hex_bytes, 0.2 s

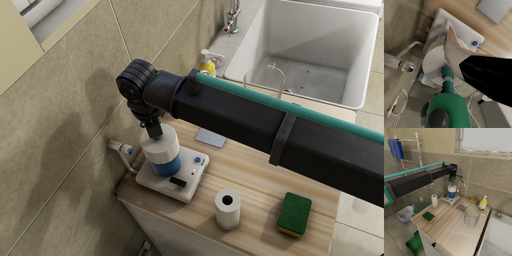R -149 594 421, 0 100 0, 95 0 30, 40. Camera 770, -8 80 59, 99 10 0

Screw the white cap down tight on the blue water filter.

8038027FE8007FA335000
